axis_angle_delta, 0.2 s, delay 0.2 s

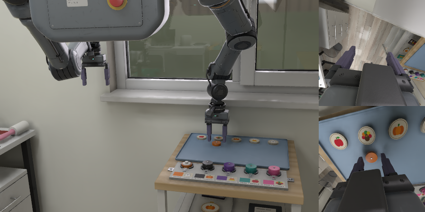R 526 -299 33, 0 0 -100, -17 -98 0, 52. L 599 229 264, 0 0 -100, 0 -100 0, 94. Base. Camera -943 -260 586, 95 13 -27, 12 -99 -4

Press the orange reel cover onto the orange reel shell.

right position: -0.1 0.1 -1.1; rotation: 0.23 -0.07 -0.97 0.1; gripper: 2.8
left position: 0.0 0.0 0.0
base: 0.0 0.0 0.0
